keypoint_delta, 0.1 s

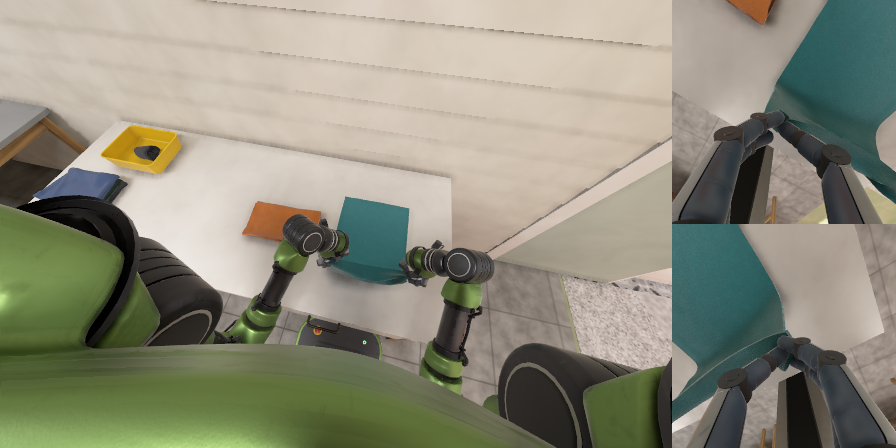R 232 690 197, 0 100 0, 77 0 -63, 0, tips 0 -3 146, 12 2 147, -12 12 147. L -6 680 246, 0 100 0, 96 0 29, 0, tips 0 3 145, 12 -9 148, -12 -18 145. Base. Camera 1658, 0 88 48, 100 0 0

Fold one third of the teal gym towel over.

R499504500500501499501501500t500509496i500492496m500492497 L500503501501501499500501500t500492496i500511496m500500500 B500500500
